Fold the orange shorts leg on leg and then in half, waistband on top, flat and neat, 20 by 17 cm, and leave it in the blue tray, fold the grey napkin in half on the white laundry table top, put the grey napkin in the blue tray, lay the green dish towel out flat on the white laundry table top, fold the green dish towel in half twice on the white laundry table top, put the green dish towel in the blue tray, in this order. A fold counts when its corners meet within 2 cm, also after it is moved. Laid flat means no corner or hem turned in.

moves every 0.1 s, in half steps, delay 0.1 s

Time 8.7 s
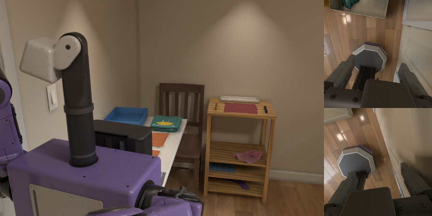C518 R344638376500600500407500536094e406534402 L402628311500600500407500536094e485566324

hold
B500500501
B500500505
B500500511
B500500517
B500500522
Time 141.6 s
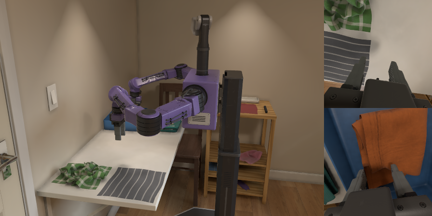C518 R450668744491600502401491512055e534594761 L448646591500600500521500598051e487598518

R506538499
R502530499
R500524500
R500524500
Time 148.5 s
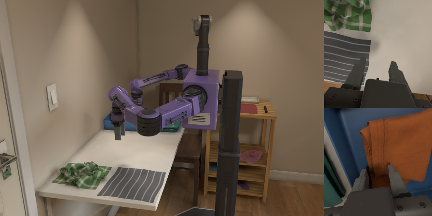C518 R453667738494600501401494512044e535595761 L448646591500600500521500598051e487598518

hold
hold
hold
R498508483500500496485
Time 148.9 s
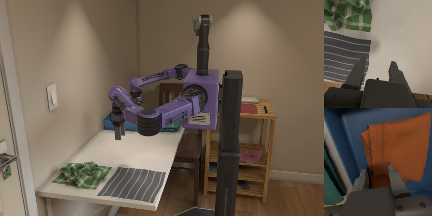C518 R452666738494600501401494512044e534594761 L448646592500600500521500598051e487598518

R495514464499500494470
R494520449498500492500
R493522447498500492500
R496524462
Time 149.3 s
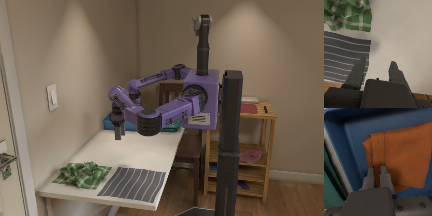C518 R451668732498600500401498512014e530594759 L448646591500600500521500598051e487598518

R499528480
R502530495
R502532499
R501532497
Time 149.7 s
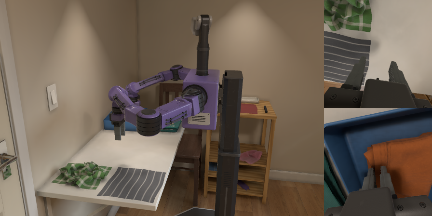C518 R451673728500600500401500512014e527595757 L448646591500600500521500598051e487598518

R500530496e496516497
R499522489e493516495
R498512483
R496506480500500500500
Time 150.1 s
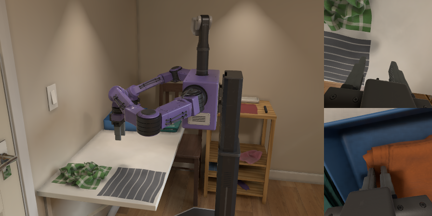C518 R451678727500600500401500512014e526598757 L448646591500600500521500598051e487598518

R498506479
R497504477
R496504475
R496504475
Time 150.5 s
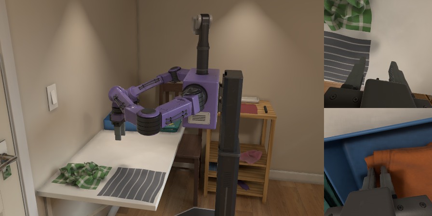C518 R450678723500600500401500512014e524598756 L448646591500600500521500598051e487597518

R497504477
R497504481
R498506488
R499508494
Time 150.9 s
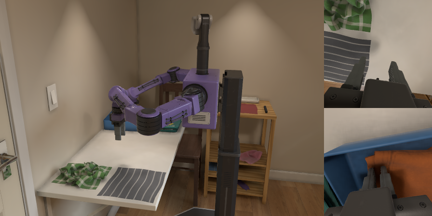C518 R450679720500600500401500512014e522598755 L448646591500600500521500598051e487597518

R500508496
hold
R501506497
hold
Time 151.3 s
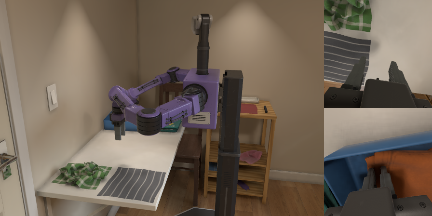C518 R450680719500600500401500512014e521598754 L448646591500600500521500598051e487597518

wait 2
R500486500
R501468502
R499452503
R499444507500500500514e511484508
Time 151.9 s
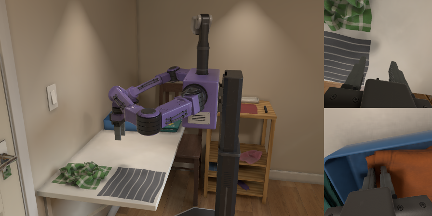C518 R449677719500600500401500512014e521597754 L448646592500600500521500598051e487597518

R496438522
R492436540499500498514
R489432556
R489434560500500500514
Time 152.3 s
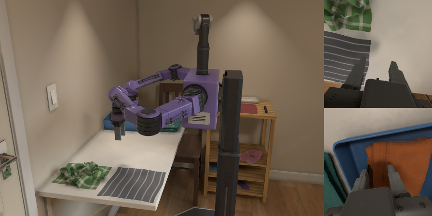C518 R449666723500600500401500512042e524594756 L448646591500600500521500598051e487597518

R490432562
R490434562500500500514
R490432562e509484504
R489434560500500500514e509488504
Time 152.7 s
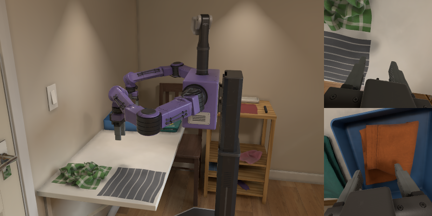C518 R447655734500600499401500512070e527590757 L448646591500600500521500598051e487597518

R489432560
R490436557
R493454542
hold
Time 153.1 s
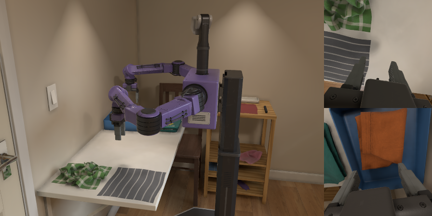C518 R445644744500600499401500512084e528587758 L448646592500600500521500598051e487597518

hold
hold
R503506467502508499496 L487504518500490500497
R508510435500518500491 L475506534500482500500
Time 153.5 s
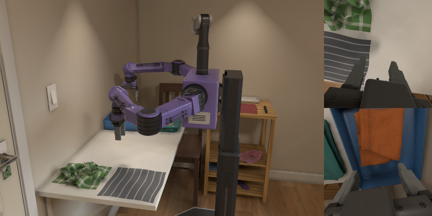C518 R445642746500600500401500513081e528586758 L448646592500600500521500598051e487597518

R511514409500524500500 L465510545500474500500
R511514404500528500496 L463510549500472500500e458518545
R512514403499528498500 L463510549500472500500
R514514402499528498496 L463510549501472502500
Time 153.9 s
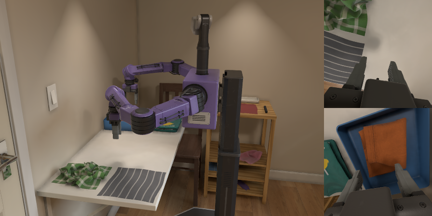C518 R446644731500600500403499526071e527585757 L442647599500600500506500600048e481598524

R514514402499528498500e476494485 L463510549501472502500
R512514403500526500495e470496482 L463510551501472502497
R512516403500526500500 L463510551500472500500
R512514403500526500496 L461510550500472500500
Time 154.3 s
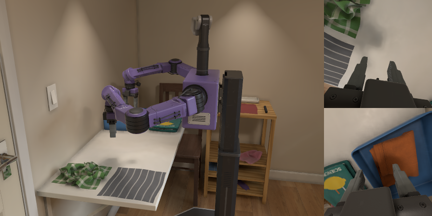C518 R448647714500600500409500542062e523584755 L436649607500600500489500599045e475601532

R513514405498528501500 L463512549500472500500
R512514403498528501495e462494470 L463510549501472502500
R512514403498528501500 L463510549501472502500
R512514403500528500496 L463510549501472502497
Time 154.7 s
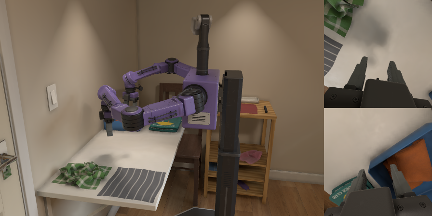C518 R450649698500600500417500556053e517582750 L429651616500600500473501596045e469602541

R512514403500526500500 L461510550501472502500
R512514403499526498496e455490454 L463510549501472502500
R512514403497526499500e456492451 L463510549501472502500
R512514403498528501495e457494448 L463508551500470500500
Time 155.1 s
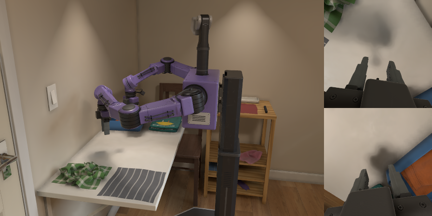C518 R452652681500600500427500568045e509580743 L423653624500600500457500590042e466604551

R512514403500528500500e457492444 L463508551500472500500
R513514409500526500500e458496441 L464508548501474502497
R509510436500518500500e470498457 L474506532501482502497
R505504466e487498480 L488504515
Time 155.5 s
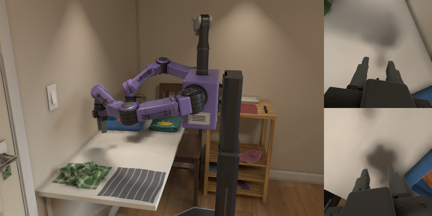C518 R454654665500600501439500579040e501579733 L416654633500600500443500582039e463604562

R502500490e497498495
L501500502
hold
hold
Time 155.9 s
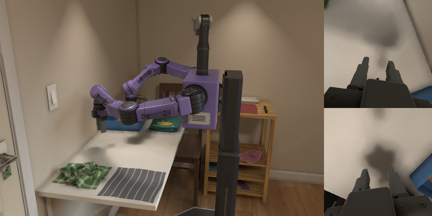C518 R455655663500600500441500581040e500579731 L416655634500600500441500581039e463605565

hold
B500500503
B500500511
B500500523
B500500537
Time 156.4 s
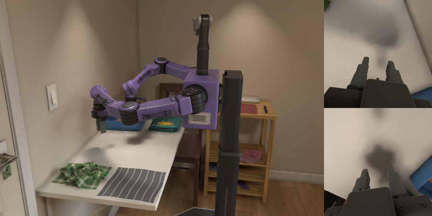C518 R454655661500600500439500579040e499579730 L416655632500600500440500580039e464605564

R500500496 L500500496 B500500548
B500500558
R500500496 L500498496500498500500 B500500566
L501498497 B500500574
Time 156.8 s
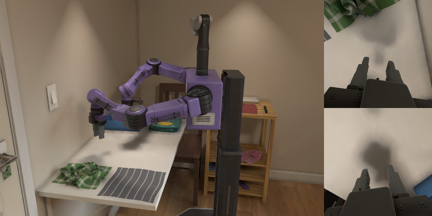C518 R451655645500600500429500570040e486579721 L417655610500600500429500570039e473605552

B500500579
L501500497 B500500581
B500500582
B500500581
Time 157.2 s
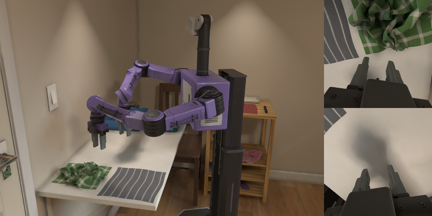C518 R450655619500600500415500552040e468579701 L425655577500600500415500552039e492605533

B500500578
B500500572
B500500565
B500500556
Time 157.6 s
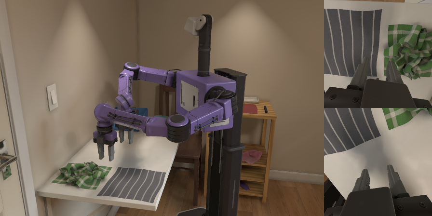C518 R455655594500600500405500533040e455579678 L439655548500600500405500532039e515605520

L499500503 B500500545
B500500534
R499500503 B500500522
L497500504
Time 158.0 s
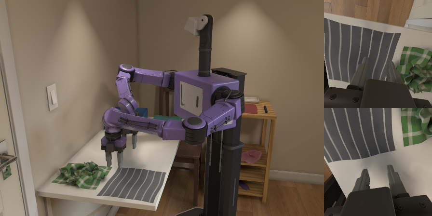C518 R460655581500600500402500521040e449579663 L450655533500600500402500520039e530605514

R497500504 L497500504500502500500 B508500501
B519500499
B524500499
B517500500
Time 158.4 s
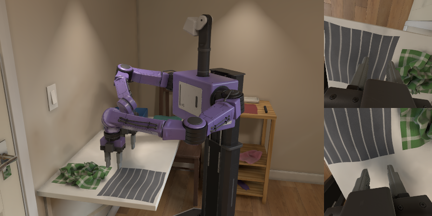C518 R457654579499600500402499520040e445579659 L447654531499600500402500520039e529605512

L499502498
hold
R513492507498500501500
hold
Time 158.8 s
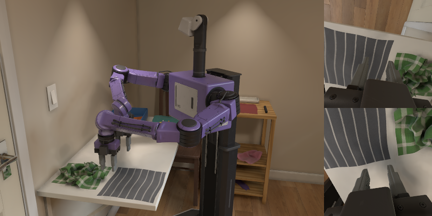C518 R454655577500600500402500520040e442579657 L444655529500600500402500520039e525605510

hold
hold
hold
R504496503
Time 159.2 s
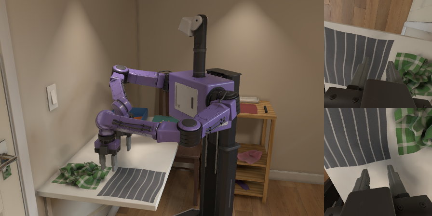C518 R454655577500600500402500520040e442579657 L444655529500600500402500520039e526605510

hold
hold
hold
hold
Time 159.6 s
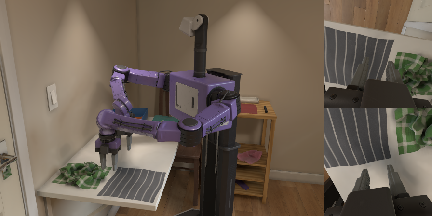C518 R454655577500600500402500520040e442579657 L444655529500600500402500520039e526605510

R494524501500500500497 L492524502500500500497
R486552503500500500494 L481550503500500500494
R480574504 L472574503
R475580504500500500496e494550497 L470580502500500500497
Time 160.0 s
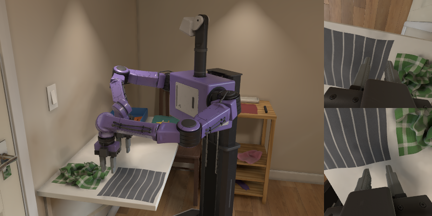C518 R453659577500600500402500520034e442580657 L442659529500600500402500520033e525606511

R477578503 L470580502
R479576502 L474576502
R486564503 L481562503
R492552502 L492550502
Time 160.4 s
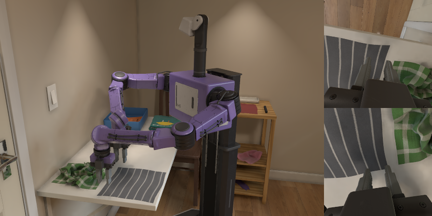C518 R449673578500600500402500520030e441588656 L437673530501600500402500520030e521611517

R498540501 L497540499
R500534500 L500536500
R502526499e500518496 L500528500
R500520500e502516499 L500518500
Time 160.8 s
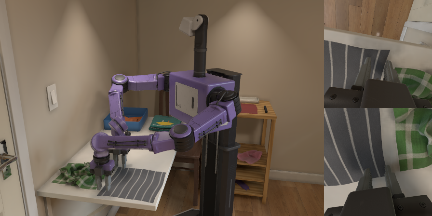C518 R448680578500600500402500520030e441592655 L437680530500600500402500520030e519615520

R500512500e500512500 L500514500
R500510500 L500510500
R500512500 L500512500
R500510500 L500510500
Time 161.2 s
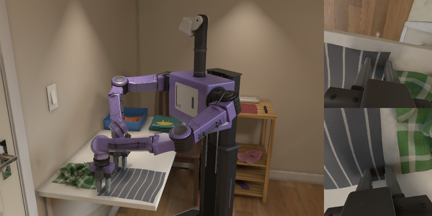C518 R448683578500600500402500520030e441594655 L437683530500600500402500520030e519616521

R500508500
hold
hold
R502506499500500500496 L502504499500498500496
L503504501
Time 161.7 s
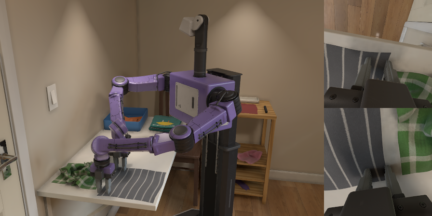C518 R448683578500600500402500520030e441595654 L437683530500600500402500520030e519617521

R503506501500500500496
R504506500 L503504501500500500496
R504506500500500500496 L504504498
L504504498502500499496
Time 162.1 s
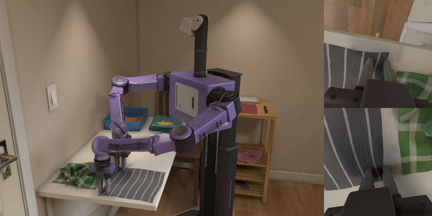C518 R448683577500600500402500520023e441595654 L437683530500600500402500520023e520617521

R504506500500500500496 L504504498
L504504498502500499496
R504506500502500499496 L505504497
L505504497500500500496
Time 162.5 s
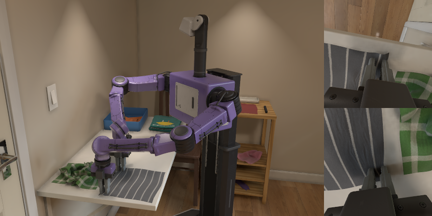C518 R449683577499600500402500520015e441594654 L438683530500600500402500520015e520617520

R504506500500500500497
L504504498499500498497
R504506500500500500497 L504504498
R504506500 L504504498499500498497
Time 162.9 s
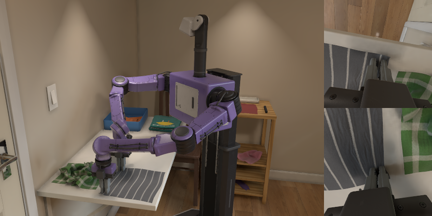C518 R450683577499600500402499520007e441594654 L438683530500600500402500520008e521617519

hold
hold
hold
R502498499 L504498498
R502492499 L504490498
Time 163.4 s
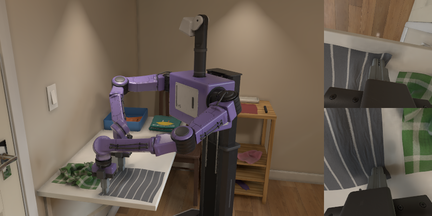C518 R450683577499600500402499520000e441594653 L438683530500600500402500520000e521617519

R502484499 L504484498
R503480501499500498511 L504478498500500500511
R504482500 L504482500
R504488500500500500513 L504488500500500500512e507504496
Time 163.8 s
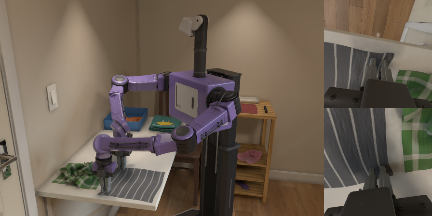C518 R450681577500600500402500520011e441593654 L439681529500600500402500520011e521616518

R504492498 L504494500e507506496
R504496498500500500512 L505496497500500500512
R504496500 L505494497
R504496500500500500511 L504494500500500500511
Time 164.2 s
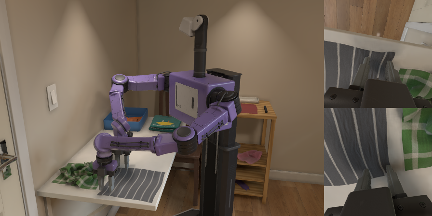C518 R451679577500600500402500520035e441592654 L440680529500600500402500520035e522616517

R504494500 L504494500
R504494500 L504496500
R504496498
hold
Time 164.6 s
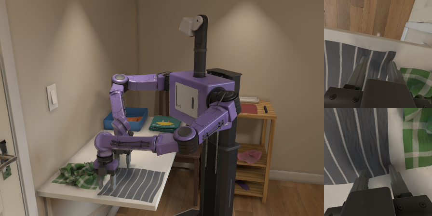C518 R452679577500600500402500520046e441591654 L441679529500600500402500520046e523616516

hold
hold
R500508500e499510503 L501506502
R500514500e498516501 L501514502
R500520500 L499520503
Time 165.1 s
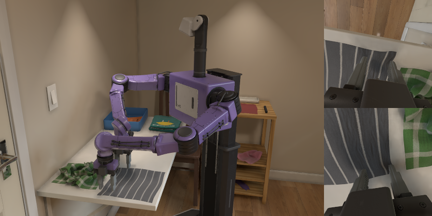C518 R452679577500600500402500520046e441591653 L441679529500600500402500520046e523616516

R498522501 L499522503
R497520499 L499520503
R500516500 L501516502
R500512500 L500512500
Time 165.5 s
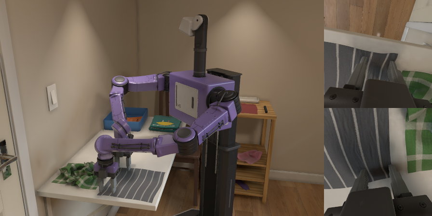C518 R451682577500600500402500520046e441594653 L441682530500600500402500520046e523617517

R500510500 L500510500
R500508500 L500508500
hold
hold
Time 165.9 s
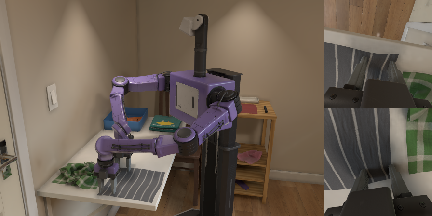C518 R452683577500600500402500520046e441594653 L441683530500600500402500520046e523618518

R500508500500500500495 L500508500500500500495
L502508499
hold
R500508500
hold
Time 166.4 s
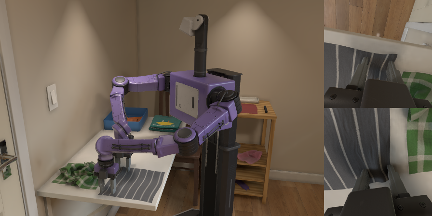C518 R452683577500600500402500520041e441595653 L441683530500600499402500520041e523618517

R500508500500500500496 L502508499502500499497
hold
R500508500
hold
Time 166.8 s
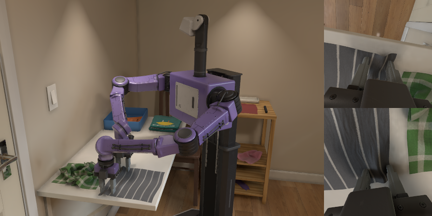C518 R452683577500600500402500520037e441595653 L441683530500600500402500520038e523618517

R500508500500500500496 L502508499500500500495
hold
R500508500
hold
R500508500500498500496 L502508499502500499497
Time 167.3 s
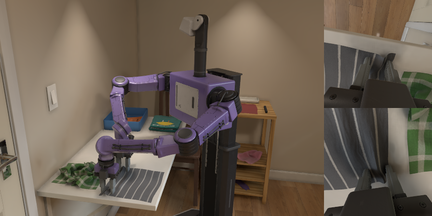C518 R452683577500600500402500520034e441594653 L441683530499600500402500520033e523618517

hold
R500508500500500500496 L501508497500500500496
hold
R502508499 L501508497
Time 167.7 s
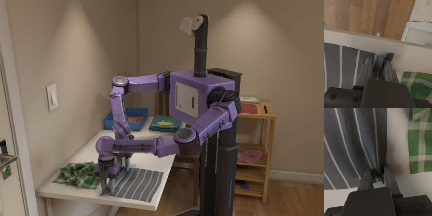C518 R452683577500600500402500520026e441594653 L441683530500600500402500520026e524618517

hold
R502508499502500499496 L501508497502498499496
hold
R500508500500500500496 L502508499500500500496
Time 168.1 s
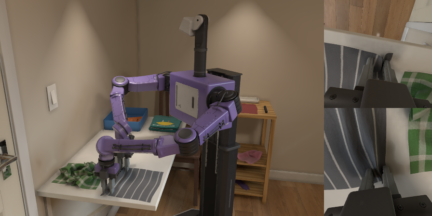C518 R452683576500600500402500520022e441594652 L442683530500600500402500520023e524618517

R502508499
L502508499
hold
hold
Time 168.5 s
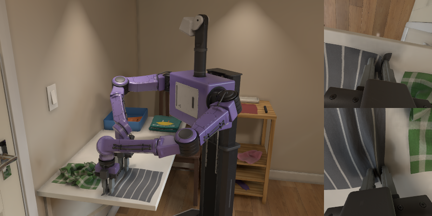C518 R453683576500600500402500520018e441594652 L442683530499600500402499520019e524618516

R500508500502500499496 L502508499502500499496
R502508499
L501508497
hold
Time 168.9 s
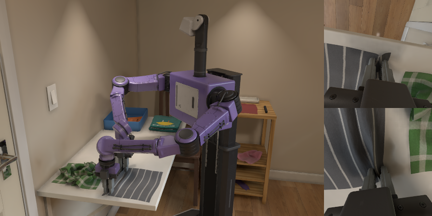C518 R453683576500600500402500520015e441594652 L442683530499600500402499520015e524618516

R502508499500498500496 L501508497499500498496
hold
R503508501 L502508499
hold
